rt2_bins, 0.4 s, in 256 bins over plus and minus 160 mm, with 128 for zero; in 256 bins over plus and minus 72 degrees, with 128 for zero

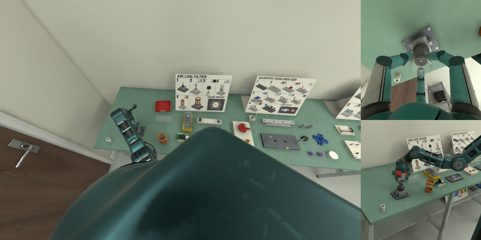R 577 -169 966, 0 0 -100, -89 46 -1, 40, tips 0 -28 152, 25 14 152, -24 14 152. Base. Camera 69 -54 1718, 29 -40 -87, -81 -59 0

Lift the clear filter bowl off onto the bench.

0 128 128 130 128 128 128 211 128 128 128 128 128 128 128 128 128 128 128 128
